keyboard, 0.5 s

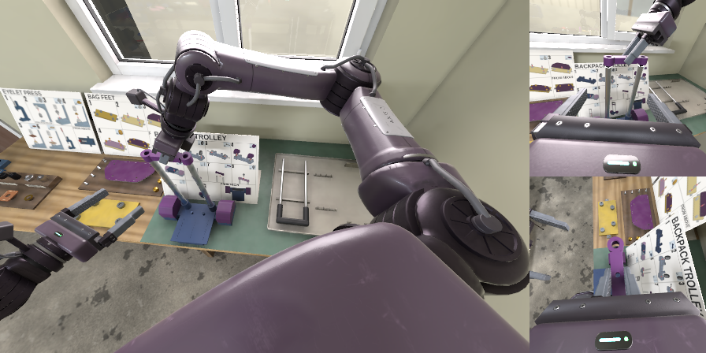R -268 360 329, -57 82 5, 9 0 100, 21. L -350 384 197, 39 22 90, 92 0 -40, 110. Base. Head -30 54. Camera 711, 0 81 58, 100 0 0

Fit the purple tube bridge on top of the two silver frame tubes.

R> d1 f11 x21
